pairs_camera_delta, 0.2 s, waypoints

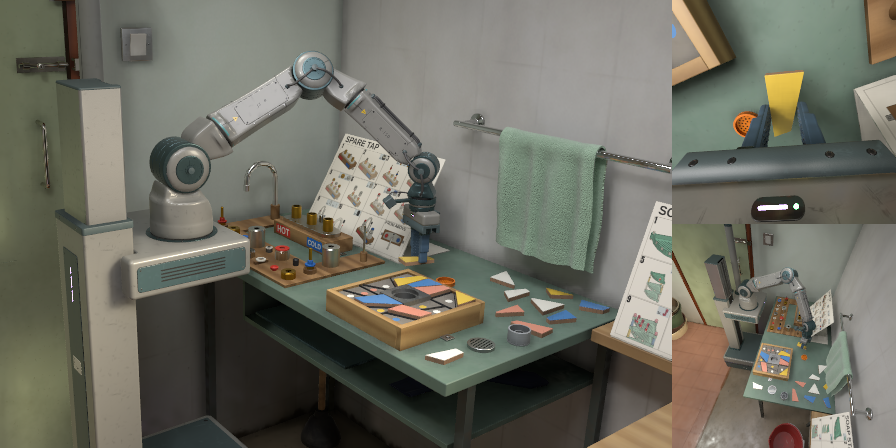R 208 78 2002, -2 96 29, -37 -28 89, 31. Base. Camera 717, 3 -96 -29

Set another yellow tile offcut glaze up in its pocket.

position x=-2 y=-12 z=-47 rotation rx=-0.7 ry=+21.8 rz=+6.7 grip=-4 | base forward=+0 left=+0 turn_left=+0.0
